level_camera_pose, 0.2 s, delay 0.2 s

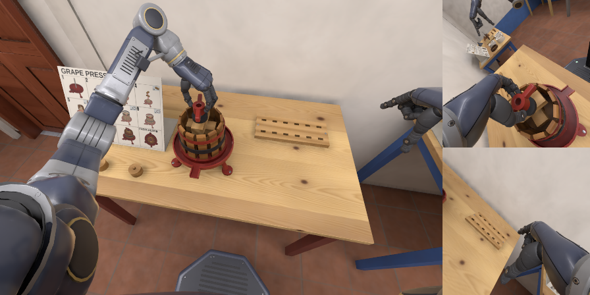R 406 340 301, -1 98 17, -4 -17 98, 72, tips 16 -12 123, 16 105 124, 6 44 74, -10 40 66, -21 39 59. L -68 414 448, -1 100 -1, -95 0 32, 37, tips 17 -19 124, 24 -72 126, 7 -70 126, -10 -43 56, -22 -41 51. Base. Head 10 55. Camera 692, 0 82 57, 100 0 0
R602585325499598517496483598072t500500500i500500500m500500500r500500500l500500500 L483603362499600499405500532037t500500500i500500500m500500500r500500500l500500500 B500500500 E500500

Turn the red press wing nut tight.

Ri500502499r500499499 L483604362499600499405500532053t499506500i500492500m500489499r500502506l500502505
